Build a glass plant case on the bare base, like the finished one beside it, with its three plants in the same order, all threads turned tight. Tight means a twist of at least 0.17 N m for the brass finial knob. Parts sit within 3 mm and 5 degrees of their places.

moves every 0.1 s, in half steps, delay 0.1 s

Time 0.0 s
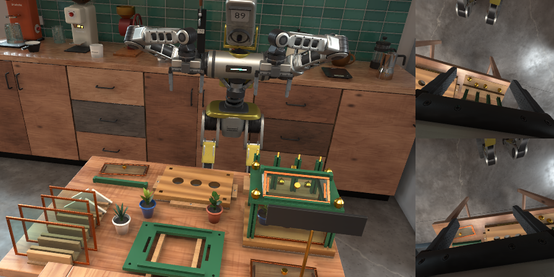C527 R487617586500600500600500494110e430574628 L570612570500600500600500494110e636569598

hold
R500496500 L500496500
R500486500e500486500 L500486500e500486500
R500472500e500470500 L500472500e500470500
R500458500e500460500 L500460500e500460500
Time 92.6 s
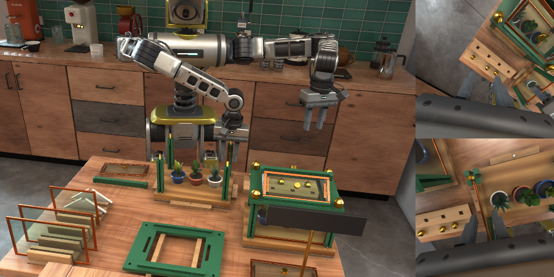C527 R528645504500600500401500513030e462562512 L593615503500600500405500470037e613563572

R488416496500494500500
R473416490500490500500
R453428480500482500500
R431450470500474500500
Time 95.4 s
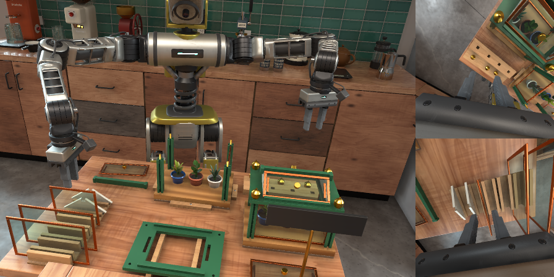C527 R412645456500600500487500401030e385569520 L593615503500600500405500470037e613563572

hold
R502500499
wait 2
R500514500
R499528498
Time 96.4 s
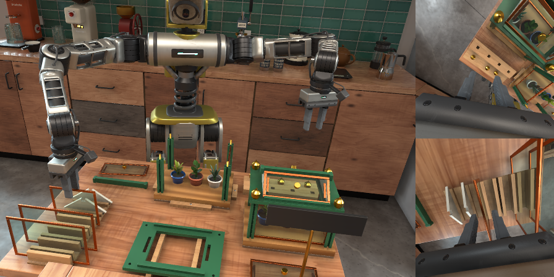C527 R412655456500600500487500401030e387574518 L593615503500600500405500470037e613563572

R500512500
hold
hold
hold
R500498500500500500470
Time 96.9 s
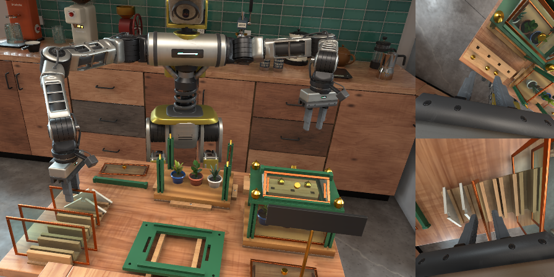C527 R412657456500600500487500401030e387575518 L593615503500600500405500470037e613563572

hold
R500500500
hold
R499490498
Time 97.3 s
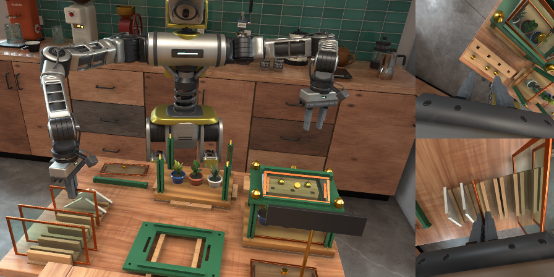C527 R412656456500600501487501401004e387575518 L593615503500600500405500470037e613563572

R499474498
R499450498
R502426499
R508414504497504499500e487456513
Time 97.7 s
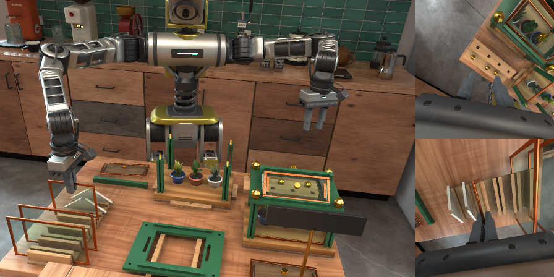C527 R412647456500600500487500401004e385571520 L593615503500600500405500470037e613563572

R515410512500510500500
R525420523500518500500
R539434535500528500500
R546452542502534499500
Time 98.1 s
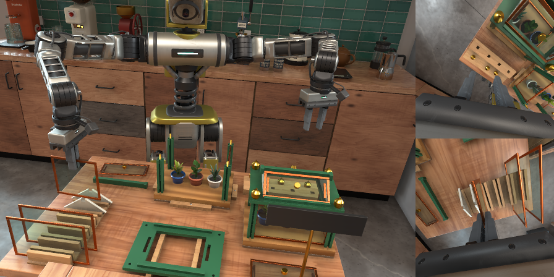C527 R417630461500600499473499404004e383562523 L593615503500600500405500470037e613562572

R549466545502536499500
R549474545502536499500
R549474545500536500500
R551474544500536500500
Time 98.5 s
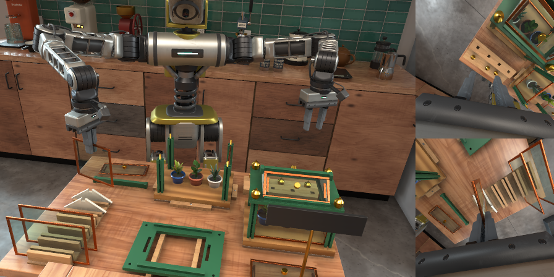C527 R428623470500600500449500414004e382558525 L593615503500600500405500470037e613562572

R551476544500536500500e504476505
R551476544502538499500e509474501
R549476545502538499500e509476501
R549474545500536500500
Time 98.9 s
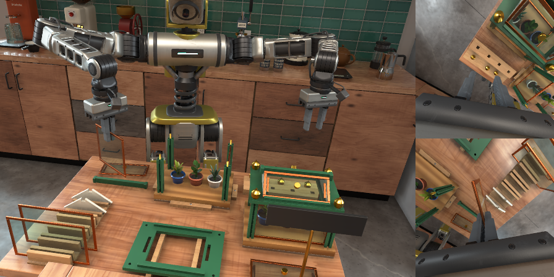C527 R439618480500600500427500431004e383553525 L593615503500600500405500470037e613563572

R549474545500536500500
R551474544500536500500
R551476544500536500500
R551476544500538500500
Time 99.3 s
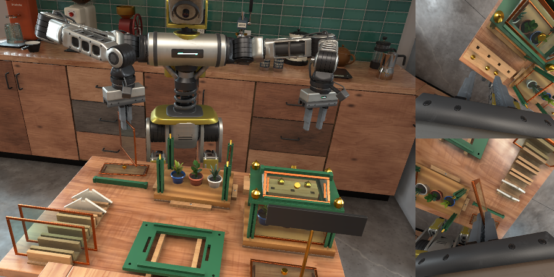C527 R449613490500600500412500453004e387548525 L593615503500600500405500470037e613563572

R549474545500538500500
R549474545502536499500
R549474545501536497500e531466498
R551476544500536500500
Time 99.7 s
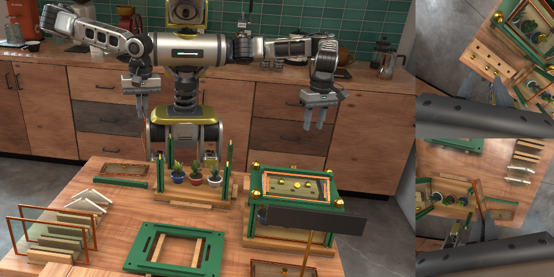C527 R461607500500600500402500483004e393542524 L593615503500600500405500470037e613563572

R551476544500536500500
R546478544500534500500
R541484539500532500500
R533504529500526500500
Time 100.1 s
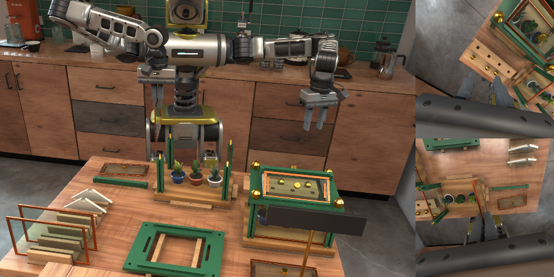C527 R470603509499600500400499505004e401535523 L593615503500600500405500470037e613563572

R523532518500516500500
R511544509502508499500
R503538503
R501524502
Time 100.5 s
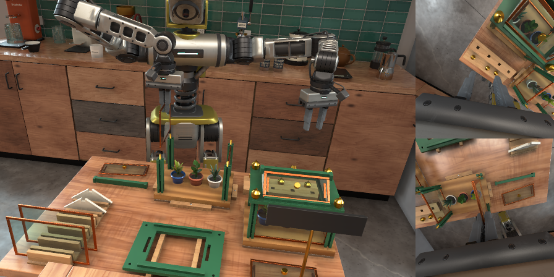C527 R473611511500600501401500513004e405536520 L593615503500600500405500470037e613563572

hold
hold
hold
R497512499
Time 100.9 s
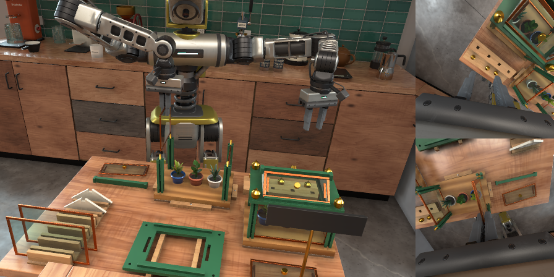C527 R474612511500600501401500513004e405537520 L593615503500600500405500470037e613563572

R498524501497500499500
R500530500
R502528499
R500524500
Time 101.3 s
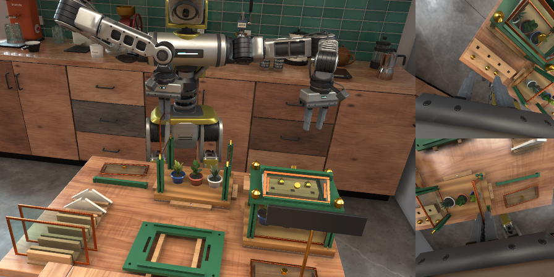C527 R473619511500600500401500513004e405539518 L593615503500600500405500470037e613563572

R500516500
R500506500
hold
R500500500
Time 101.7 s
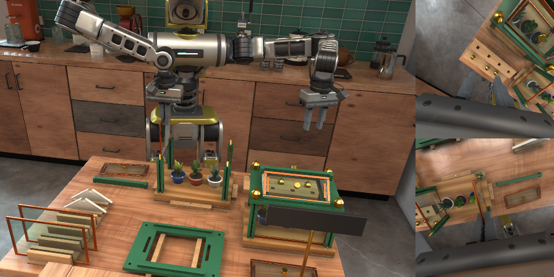C527 R473620511500600500401500513004e406540517 L593615503500600500405500470037e613563572

hold
R500502500
R500514500e506500498
R500528500e511504494
R500546500500502500500
R500558500
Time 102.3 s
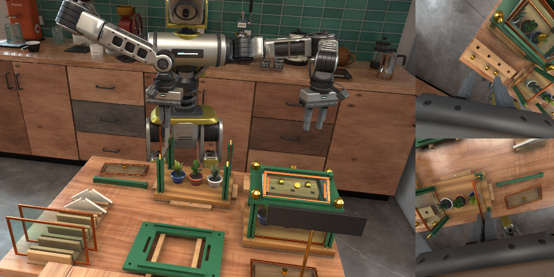C527 R473626511500600500401500513004e408542516 L593615503500600500405500470037e613563572

R500564500
R501566502503500501500
R501564502
R500560500
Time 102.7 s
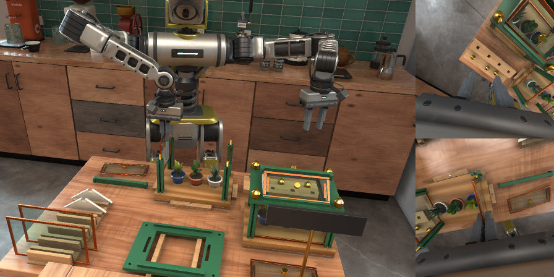C527 R474639511500600501401500513004e412549511 L593615503500600500405500470037e613563572

R498550501
R500538500
R500526500
R500518500
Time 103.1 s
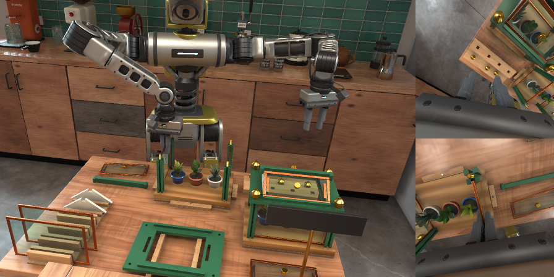C527 R473649511500600501401500513004e414554509 L593615503500600500405500470037e613563572

hold
hold
R500502500
hold
R500500500500500500500
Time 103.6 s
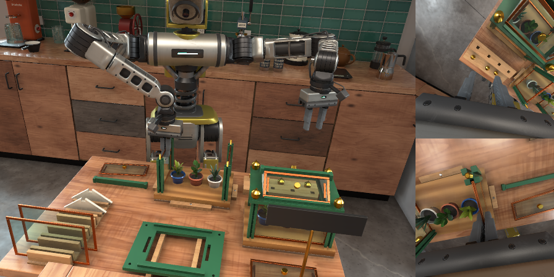C527 R474651512500600500401500513004e414555509 L593615503500600500405500470037e613563572

hold
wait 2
R500500500500500500526
hold
hold
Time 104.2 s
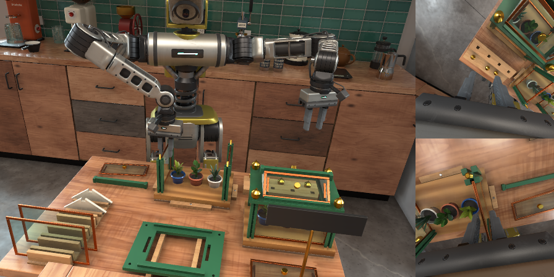C527 R474651511500600500401500513030e414555509 L593615503500600500405500470037e613563572

hold
hold
R500486500
R500470500
R497446499
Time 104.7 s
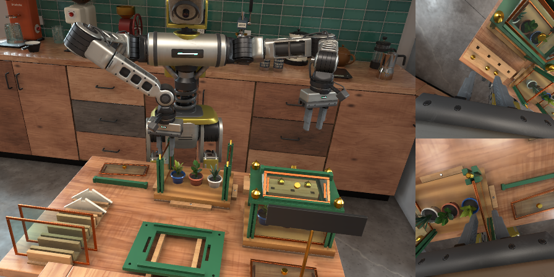C527 R473646512500600500401500513030e413553509 L593615503500600500405500470037e613563572

R496426499
R485416499500498500500
R472416499500496500500
R451426498502492499500
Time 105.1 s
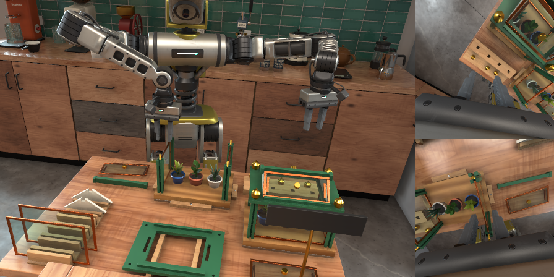C527 R470631511500600500401500512030e405545515 L593615503500600500405500470037e613563572

R431438496502488499500
R413458493501484502500e411496557
R403476492501482502500e411510561
R398488492500482500500
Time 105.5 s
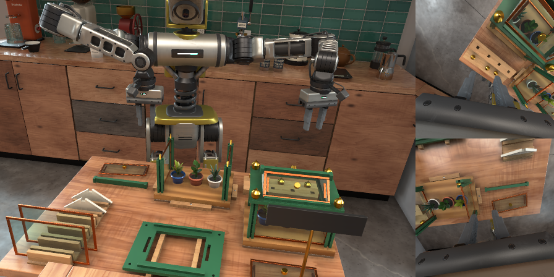C527 R453621510500600501400500501030e386544528 L593615503500600500405500470037e613563572

R396494492500482500500
R394496493501482502500e417562572
R394496493499482503500
R394496491499482503500
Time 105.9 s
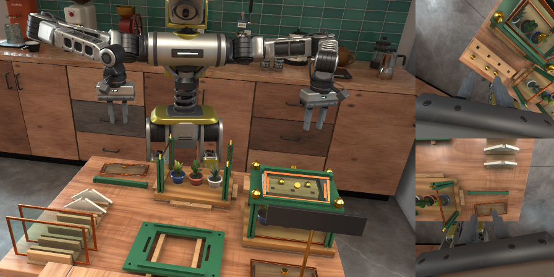C527 R430619509501600501401501487030e367556544 L593615503500600500405500470037e613563572

R394494491501482502500
R394494491501482502500
R393496489499482503500
R393494489499482503500
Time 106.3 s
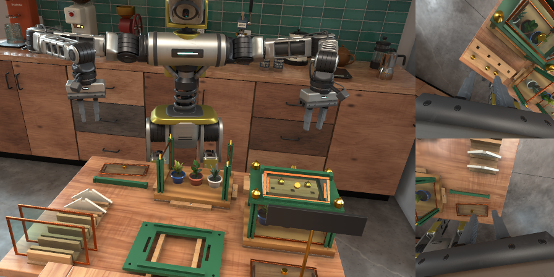C527 R407618507500600500403501474030e359569561 L593615503500600500405500470037e613563572

R394494491501482502500
R393494489500482500500
R391494490501482502500
R391494490499482503500
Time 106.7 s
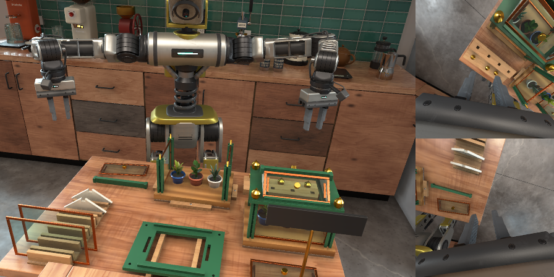C527 R384617506501600501408501461030e357578570 L593615503500600500405500470037e613563572

R394494491499482503500
R394494491499482503500
R394494491501482502500
R393494489501482502500
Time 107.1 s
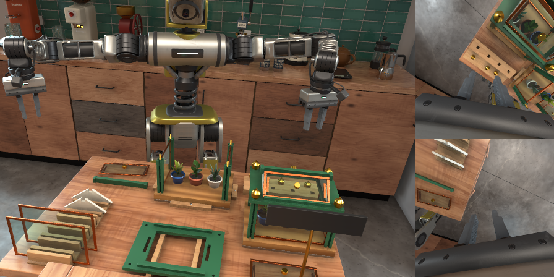C527 R362616504501600500414501449030e357580574 L593615503500600500405500470037e613563572

R393494489499482503500
R393494489499482503500
R393492489499482503500
R393492489499482503500
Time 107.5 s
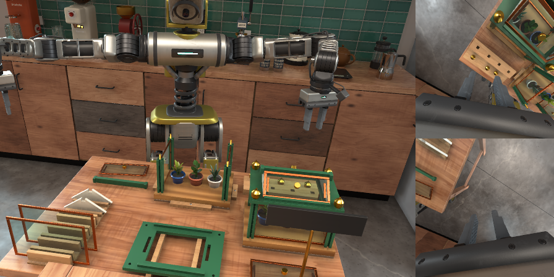C527 R339614503501600500422501438030e357577570 L593615503500600500405500470037e613563572

R395494489499482503500
R410508490499484503500
R430524492499488503500
R458530493
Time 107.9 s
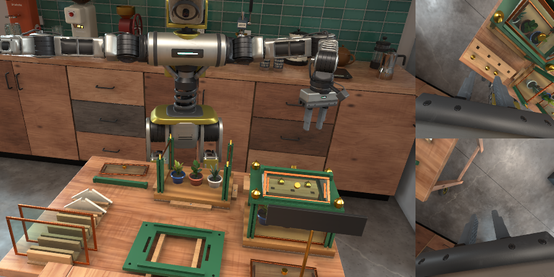C527 R320616502501600500429501429030e359571562 L593615503500600500405500470037e613563572

R481528494501498504500
R494518496501498502500
hold
hold
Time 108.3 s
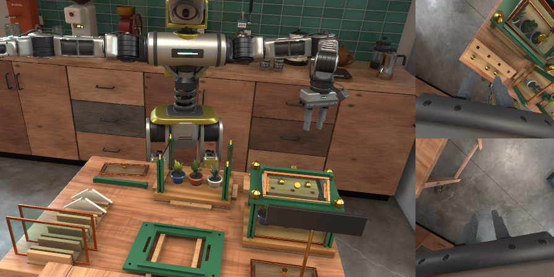C527 R317620501500600500431500428030e359571559 L593615503500600500405500470037e613563572

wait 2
R500500500 B500500502
B500500510
B500500522
R503500497 L503500501 B500500536
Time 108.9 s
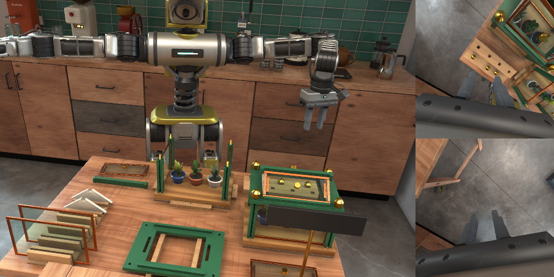C527 R319621498500600500432500427030e360571556 L595615505500600500405500468037e614562576

B500500548
L503500501 B500500558
B500500565
R502500499 L501500502 B500500571
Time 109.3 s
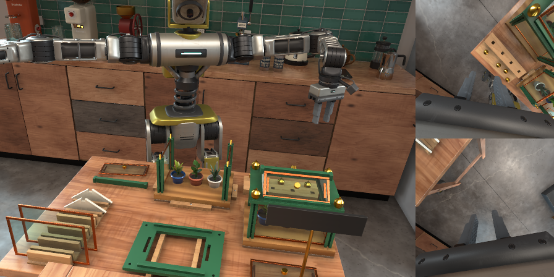C527 R336621473500600500444500417030e369571535 L608615523500600500411500454037e615563598

B500500575
B500500576
R500498500 B500500574
B500500570
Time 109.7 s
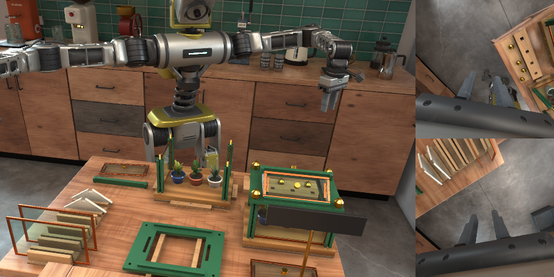C527 R368621443500600500464500407030e386571511 L622615553500600500424500435037e612563628

B500500564
B500500556
B500500545
R498502501 L499500498 B500500533
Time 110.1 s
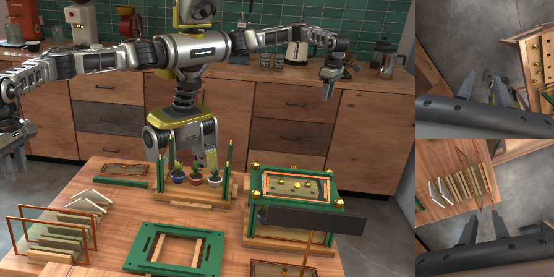C527 R399620424500600500482500402030e402571495 L627615579500600500437500422037e604563649

R496502501 B500500520
L499500498
R496500499 L499500498
hold
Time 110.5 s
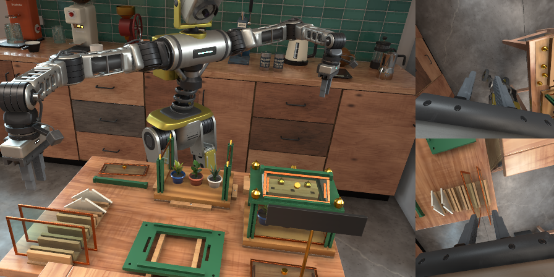C527 R407621420500600500487500401030e406571492 L628615586500600500441500419037e603563653

hold
hold
R502518499
R502538499
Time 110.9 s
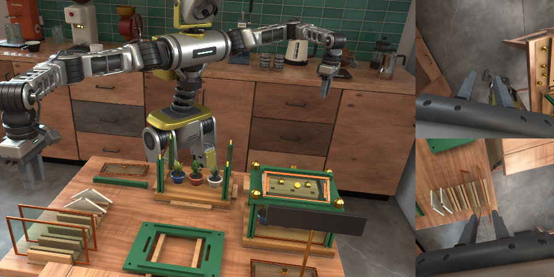C527 R407621420500600500486500401030e406571492 L628615585500600500441500419037e603563653

R501562502
R503578501
R500580500
R500570500
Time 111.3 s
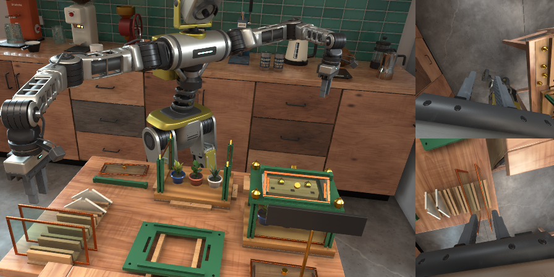C527 R407637420500600500487500401030e406574492 L628615585500600500441500419037e603563653

R500552500
R500534500
R500516500
hold
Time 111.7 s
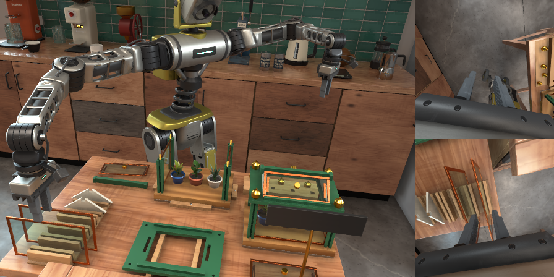C527 R407645420500600500486500401030e407575491 L628615585500600500441500419037e603563653

hold
R500512500
R501526497
R499538498
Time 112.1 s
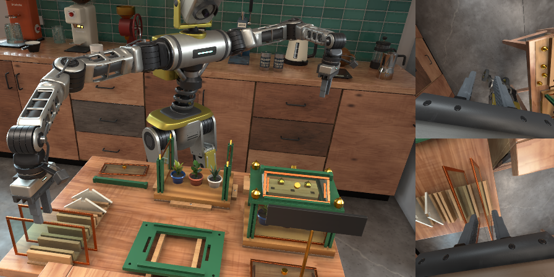C527 R407647420500600500486500401030e408576490 L628615585500600500441500419037e603563653

R500544500
R500536500498500501500
R500524500
R500512500
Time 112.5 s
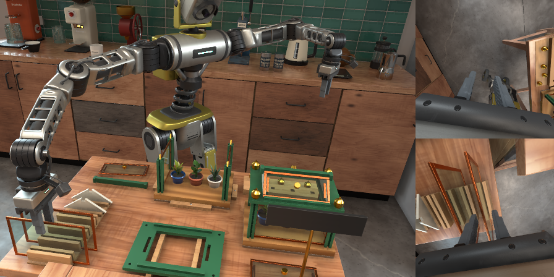C527 R407655420500600500487500401030e410577489 L628615585500600500441500419037e603563653

hold
hold
hold
R500500500500500500470
hold
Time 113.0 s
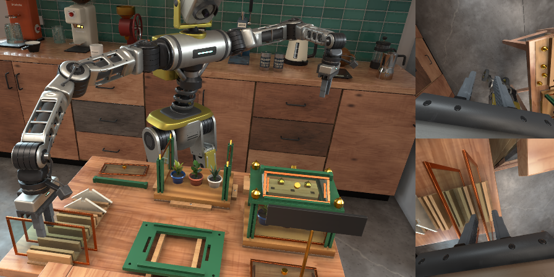C527 R407656420500600499487499401030e410578489 L628615585500600500441500419037e603563653

hold
hold
R501490502
R501472502
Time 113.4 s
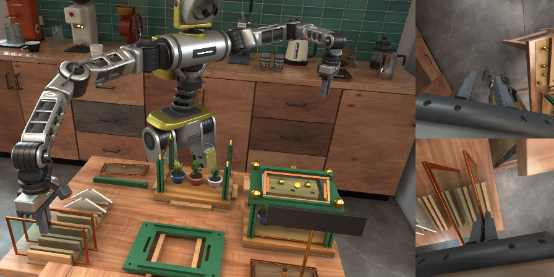C527 R407656420500600499487499401004e410577489 L628615585500600500441500419037e603563653

R501448502
R501424502
R501412502
R503410501
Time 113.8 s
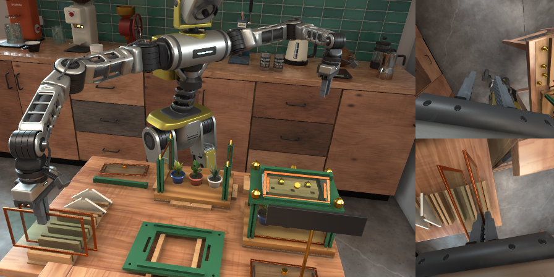C527 R407641420500600499487499401004e406575492 L628615585500600500441500419037e603563653

R511410507
R522410514500498500500
R538418525500496500500
R556434536
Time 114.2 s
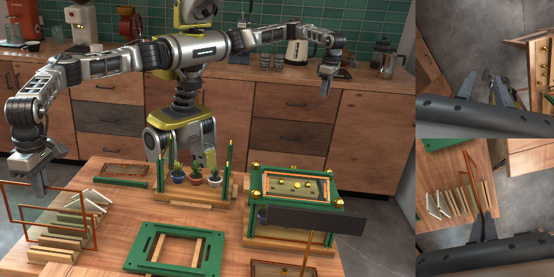C527 R410625422500600499488499401004e402573495 L628615585500600500441500419037e603563653

R570452546502496499500
R581468553502494499500
R587480557500494500500
R590488561500494500500
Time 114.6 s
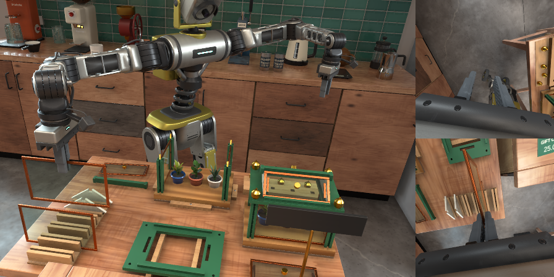C527 R426615432499600499491499400004e399575499 L628615585500600500441500419037e603563653

R590492563501494497500
R590492563503494497500
R592492560502494499500
R592492560502494499500
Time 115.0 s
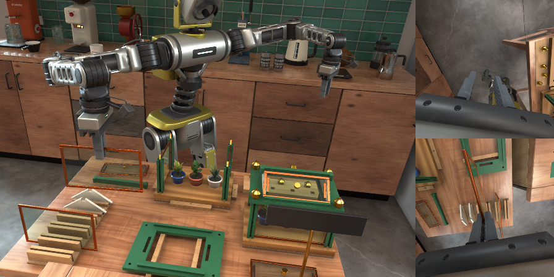C527 R445613445500600499495499400004e399574498 L628615585500600500441500419037e603563653

R592492562502494499500
R592492560501494497500
R592492560501492497500e531476473 Le498500501
R590492561502492499500e537468473
